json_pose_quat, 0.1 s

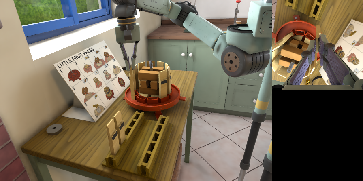R 616 79 1010, 0 0 -100, 92 39 0, 7. Base. Camera 329 721 1259, 35 -82 -46, -93 -36 -7
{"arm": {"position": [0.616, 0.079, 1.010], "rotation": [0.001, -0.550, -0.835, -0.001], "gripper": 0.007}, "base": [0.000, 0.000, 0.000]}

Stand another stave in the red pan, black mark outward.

{"arm": {"position": [0.628, 0.029, 1.009], "rotation": [0.001, -0.495, -0.869, -0.001], "gripper": 0.000}}
